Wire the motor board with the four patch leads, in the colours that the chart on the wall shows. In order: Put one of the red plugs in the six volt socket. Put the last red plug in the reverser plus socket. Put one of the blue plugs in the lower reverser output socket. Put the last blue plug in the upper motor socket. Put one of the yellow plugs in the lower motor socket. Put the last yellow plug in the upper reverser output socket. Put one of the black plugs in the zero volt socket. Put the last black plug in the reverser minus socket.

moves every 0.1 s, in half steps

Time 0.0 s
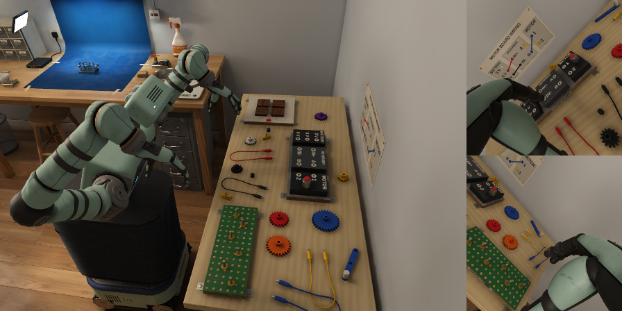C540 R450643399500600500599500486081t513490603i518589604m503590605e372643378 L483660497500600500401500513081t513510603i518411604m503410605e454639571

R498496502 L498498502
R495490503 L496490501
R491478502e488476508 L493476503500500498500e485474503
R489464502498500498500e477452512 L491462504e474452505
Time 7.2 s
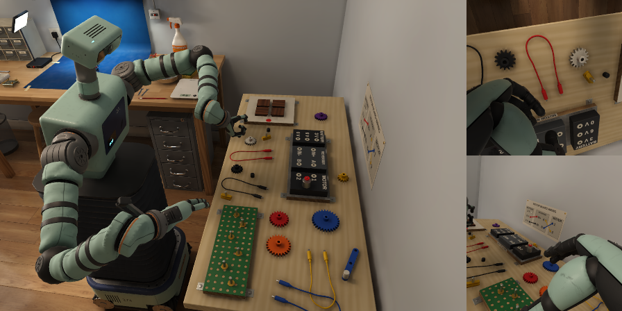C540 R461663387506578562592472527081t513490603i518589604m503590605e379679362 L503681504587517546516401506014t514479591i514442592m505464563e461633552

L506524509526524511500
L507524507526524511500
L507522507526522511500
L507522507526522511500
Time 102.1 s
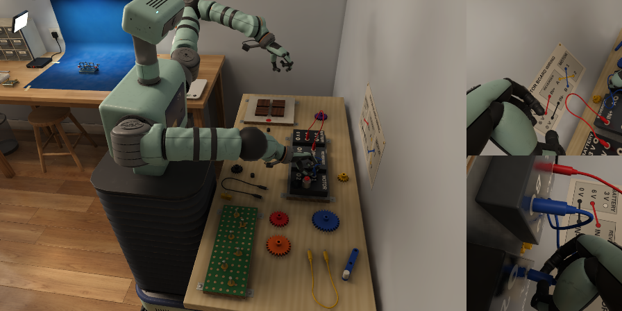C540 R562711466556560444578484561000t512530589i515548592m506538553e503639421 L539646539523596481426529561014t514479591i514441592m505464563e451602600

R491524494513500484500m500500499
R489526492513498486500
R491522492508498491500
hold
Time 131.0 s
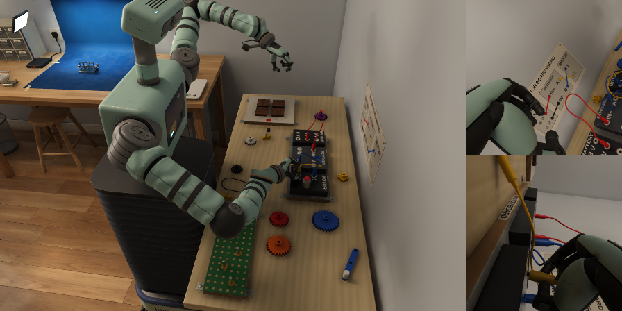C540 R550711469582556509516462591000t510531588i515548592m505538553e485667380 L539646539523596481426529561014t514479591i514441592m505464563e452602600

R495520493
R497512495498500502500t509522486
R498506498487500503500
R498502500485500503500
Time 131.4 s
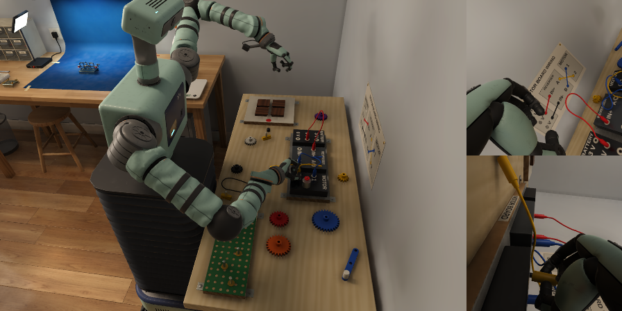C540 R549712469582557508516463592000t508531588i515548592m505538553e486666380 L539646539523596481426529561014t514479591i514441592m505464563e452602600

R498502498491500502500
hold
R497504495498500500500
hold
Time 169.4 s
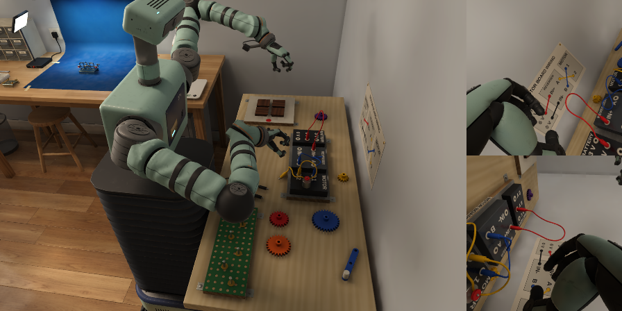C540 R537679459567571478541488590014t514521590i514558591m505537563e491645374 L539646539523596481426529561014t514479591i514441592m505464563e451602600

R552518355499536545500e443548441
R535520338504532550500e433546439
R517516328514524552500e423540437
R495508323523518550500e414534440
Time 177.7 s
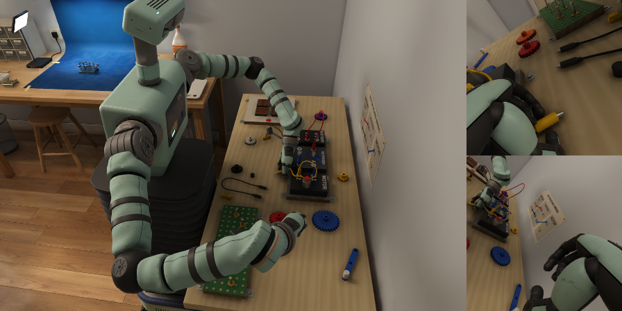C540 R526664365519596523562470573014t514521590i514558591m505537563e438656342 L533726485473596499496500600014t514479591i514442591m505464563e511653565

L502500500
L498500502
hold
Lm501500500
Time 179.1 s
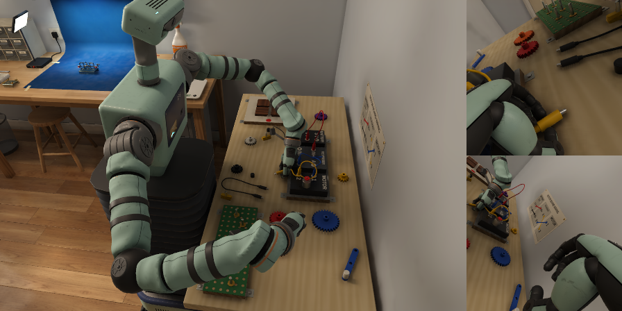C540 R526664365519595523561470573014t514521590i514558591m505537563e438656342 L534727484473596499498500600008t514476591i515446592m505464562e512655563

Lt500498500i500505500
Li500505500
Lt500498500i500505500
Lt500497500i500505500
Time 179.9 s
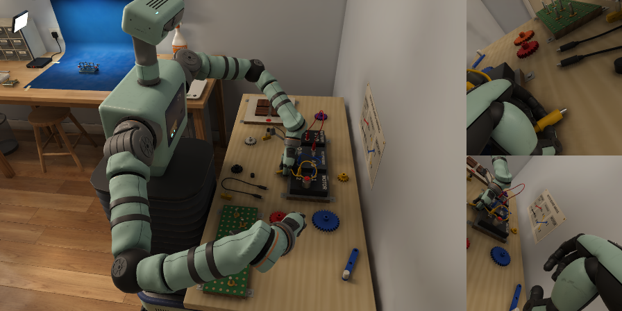C540 R526664365519596523561470573014t514521590i514558591m505537563e439656342 L534727484473596499498500600002t515473590i516453591m505464560e512655563

Lt500494498i501506498m500500497
Lm500500497
L500498502500500500500
Lt501494498i501506497m500500497
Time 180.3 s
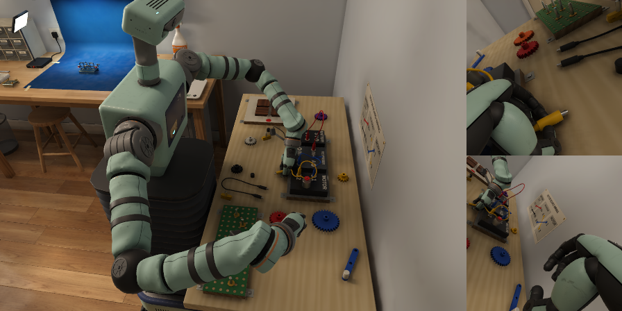C540 R526664365519596523562470573014t514521590i514558591m505537563e438656342 L534727484473596499498500600002t514473590i516453592m505464557e512655563

Lt501493498i501507497
hold
L498498502500500500500m501500498
hold
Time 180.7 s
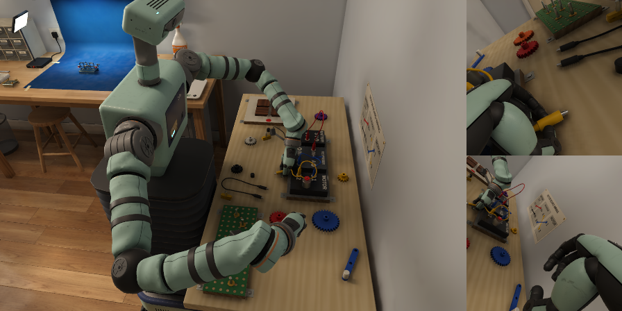C540 R526664365519596523562470573014t514521590i514558591m505537563e438656342 L534727484473596500498500600002t514473590i515454592m505464555e512655563

hold
Lt501493497m500499499
hold
L502496502t501494498i501505497m500499500
Lt500498499i500500498m500500502
L502498502500498502500t500502500i499494499m500501505
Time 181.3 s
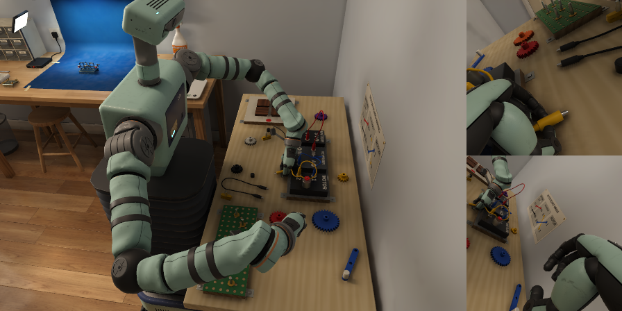C540 R526664365519596523561470573014t514521590i514558591m505537563e438656342 L534727484473596500498500600002t514473590i515453592m505463554e512655563

Lt500503500i499492499m500501508
L502498502t500504500i499493500m500500508
Lm500499507
Lt501501500i500499500m500498506
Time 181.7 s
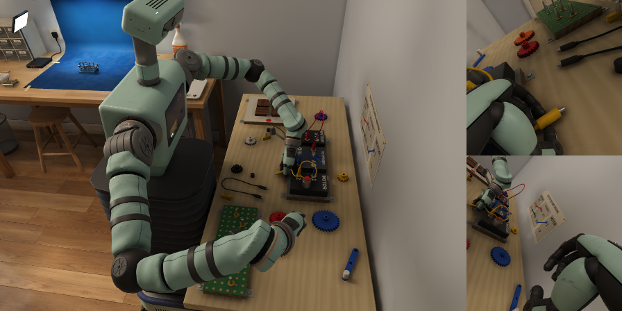C540 R526664365519596523561470573014t514521590i514558591m505537563e438656342 L534727485472596499498500600009t514476590i514445591m505465561e511655563

Lm500498504
L504496499i500501500m500498503
L506492499m500497503
L508492500
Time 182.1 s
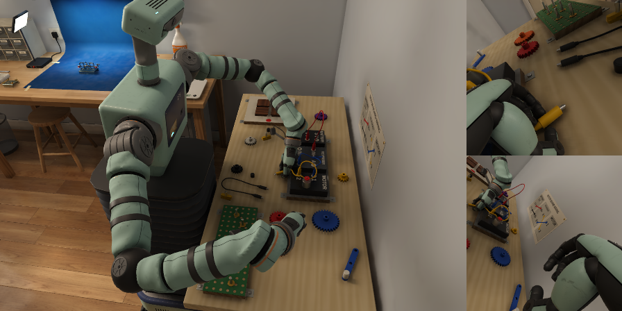C540 R526664365519596523561470573014t514521590i514558591m505537563e439656342 L534726485472596499498500600009t515476590i515445591m505464563e512655563

Lt499500500
Lm500498501
hold
Lm500499500
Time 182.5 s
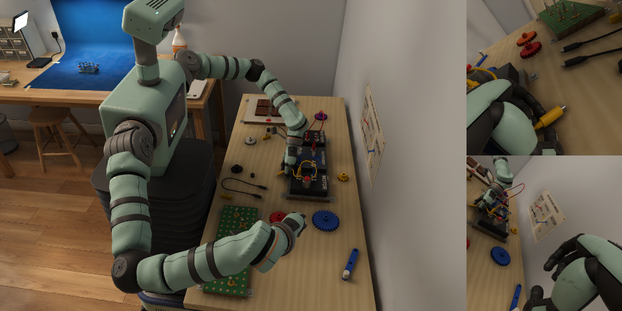C540 R526664365519596523562470573014t514521590i514558591m505537563e438656342 L535725484472596499498501600010t514476590i515445591m505462564e512654563

hold
Lt500495500i500505500m500501499
hold
Li501505500m500501499
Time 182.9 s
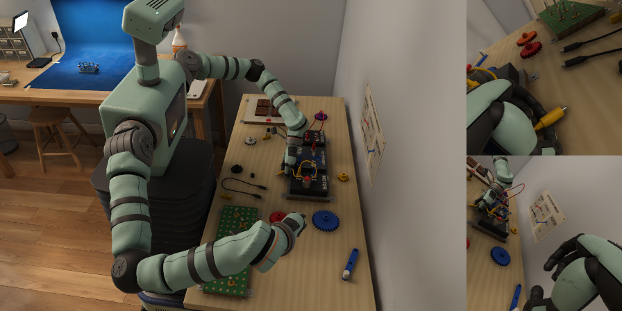C540 R526664365519596523562470573014t514521590i514558591m505537563e438656342 L535725484472596499497501600005t514473590i515448592m505462564e512654563

Li501505500m500501499
Lt500502500i500501500
Lt501499499i501504498m500501498
Lt501495497i501506496m500500497
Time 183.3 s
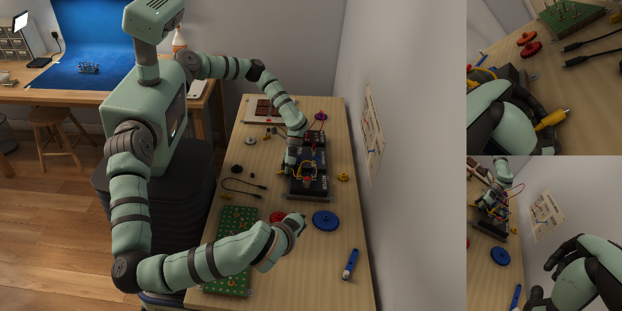C540 R526664365519595523562470573014t514521590i514558591m505537563e438656342 L535725484472596499497501600004t514473590i515450592m505463563e512654563

Li501507496
Lt501494498i501506498m500500497
hold
Lm500500497
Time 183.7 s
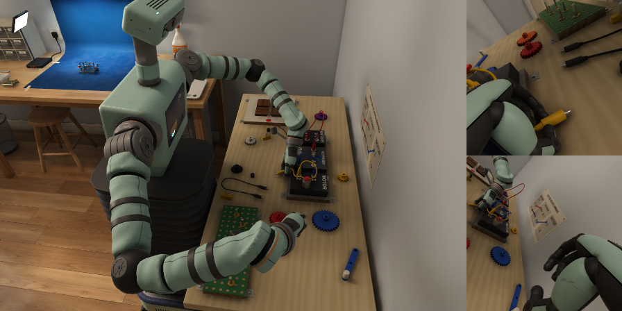C540 R526664365519595523562470573014t514521590i514558591m505537563e438656342 L535725484472596499497500600002t515472590i516452591m505462561e512654563

Lt501494498i501506497
hold
hold
L497492504t501492497i501508496m501500497
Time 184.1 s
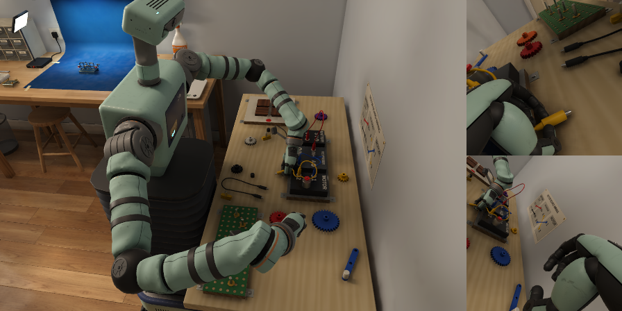C540 R526664365519595523561470573014t514521590i514558591m505537563e438656342 L535725484472596499497500600003t515472590i516452592m505462559e512654563

L497476504500500498500t501489495i501510494
L500452502500502490500t501491496i501509495
L500432500499504484500t501494497i501506497m500500498
L500424500498504479500t501493497i501507497m500500498
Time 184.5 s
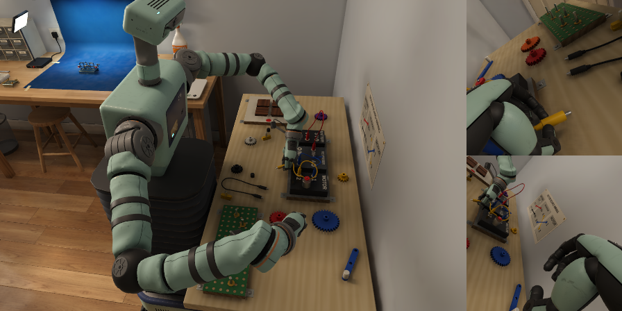C540 R526664365519596523561470573014t514521590i514558591m505537563e438656342 L536716484479598499499500600002t514472590i516453592m506462556e512648566

L502422498497504475500t501492497i501508496m500500498
L502420498498504471500t502490496i502509495m500500498e498440520
L502418498498504469500t502491496i502509495m500500498e496440518
L504414499497506467500t501493497i501508496m500500498
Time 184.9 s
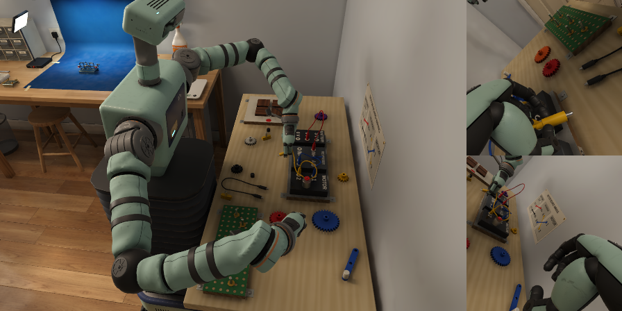C540 R526664365519596523561470573014t514521590i514558591m505537563e438656342 L538699484501600498502502600002t514471590i518453592m506462554e511635572

L504416499497506465500t501494497i498507496
L509420498497506463500t501495498i499506497
L515428495497506463500
L524440493497506465500
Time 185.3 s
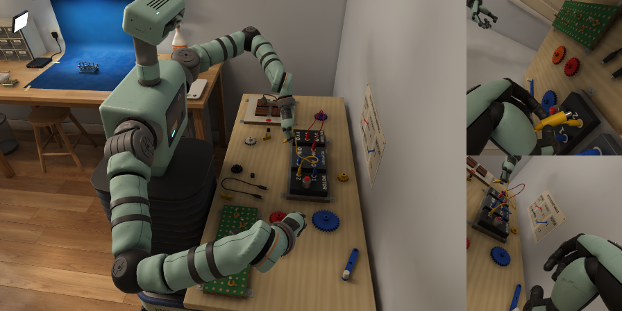C540 R526664365519596523561470573014t514521590i514558591m505537563e438656342 L541682483529596495507502600002t514472590i515452592m506462553e508626575

L533454490497506465500
L537472489497506465500
L537490489497506465500t502493497
L539508488497506463500t502492497i502508496
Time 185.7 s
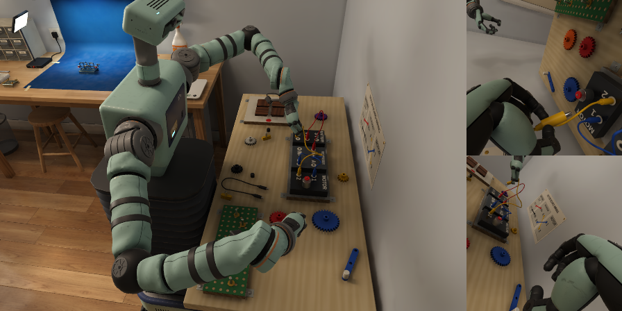C540 R526664365519596523562470573014t514521590i514558591m505537563e438656342 L550675480553584492513502599002t514472590i515452592m506462553e509626575

L541524488497506465500t502491496i502509495
L537538491498504469500t502490495i502510494
L530546492497502473500t502489495i501511494
L522554494498502479500t502488494i502511493
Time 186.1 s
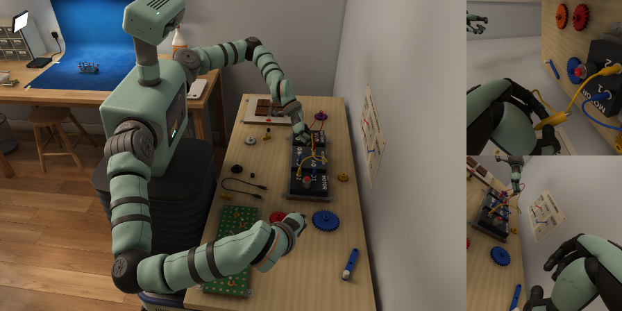C540 R526664365519596523562470573014t514521590i514558591m505537563e438656342 L559683477571569488516500599002t514471590i516453592m506462553e510638573

L515560497500504482500
L508560500498502487500
L502556500498500491500
L500554500t502492497i502508496
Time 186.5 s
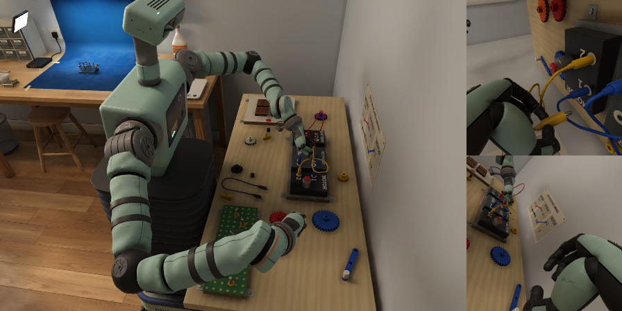C540 R526664365519596523562470573014t514521590i514558591m505537563e438656342 L562696476578562487518499598002t514471590i515453592m506462552e508651571

L498550502t501495498i501506497
L498538502
L498526502
L498514502
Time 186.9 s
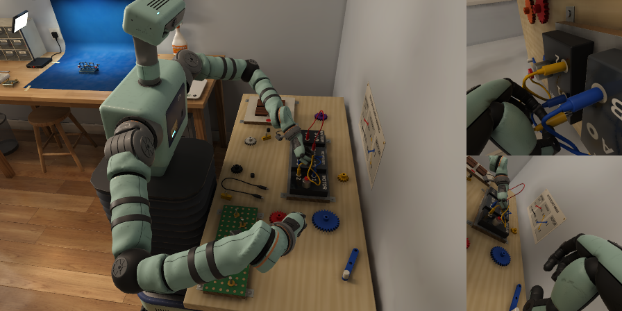C540 R526664365519596523562470573014t514521590i514558591m505537563e438656342 L562705476578561487518499598002t514472591i515453592m506462552e506658570

Lt502493497
Lt502492497i502507496
Lt502491496i502508495
Lt502489495i502510494
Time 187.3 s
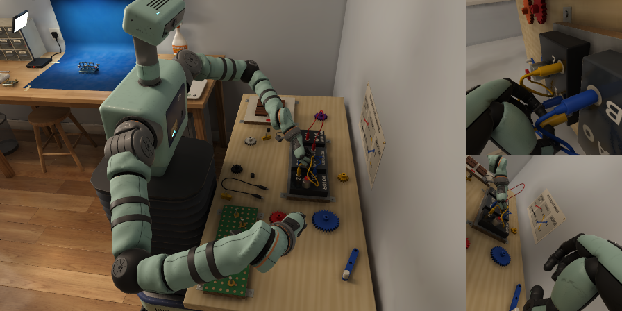C540 R526664365519596523562470573014t514521590i514558591m505537563e438656342 L562706476578561487518499598002t514472591i516453592m506462553e506659570

L503498507t502489494i501511493
L505498513498498500500t502488494
L507496516t502490495i501510494
L507498516498498500500t501493497i499507496
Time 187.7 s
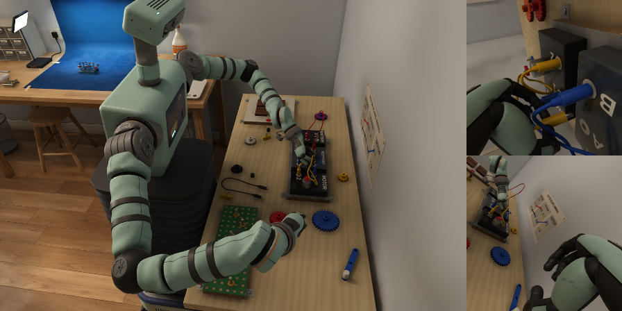C540 R526664365519596523562470573014t514521590i514558591m505537563e438656342 L563706477578561487517500599002t514471590i517453592m506462553e506658571

L507498514496498499500t502494498i500506497
L508498512496498499500
L507498514498498500500
L505498513498498502500
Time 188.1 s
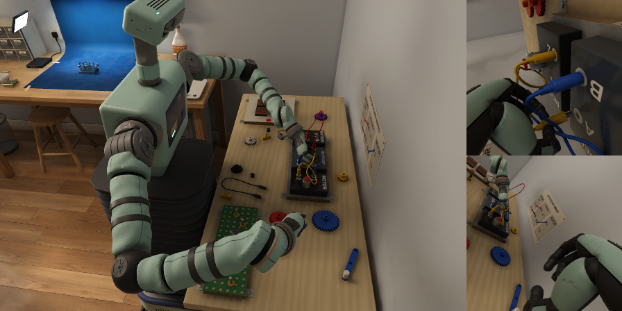C540 R526664365519596523562470573014t514521590i514558591m505537563e438656342 L566706481578561487515502599002t514472591i516453592m506462552e505658572

hold
L499496504
L500496502
hold
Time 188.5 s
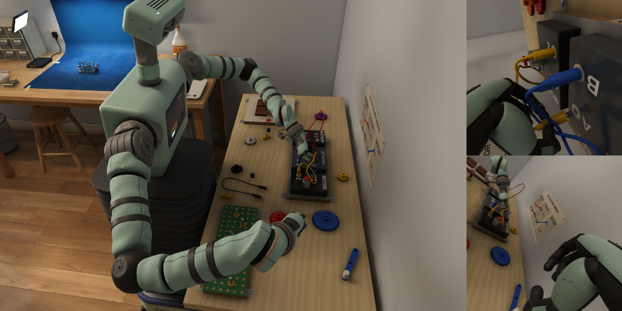C540 R526664365519596523562470573014t514521590i514558591m505537563e438656342 L566706481578561487515503599002t514472591i516453592m506462552e505657573

hold
hold
L498498502496496499500
L500500502
L500502502498498500500
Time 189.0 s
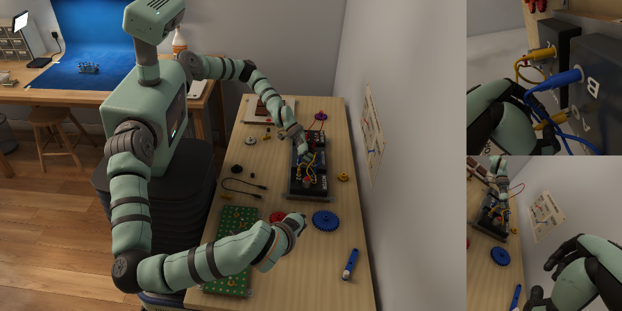C540 R526664365519596523562470573014t514521590i514558591m505537563e438656342 L566706481578561487513504599002t514472591i516453592m506462552e504659573

L498506500
L498506500
L498504502
L495502503
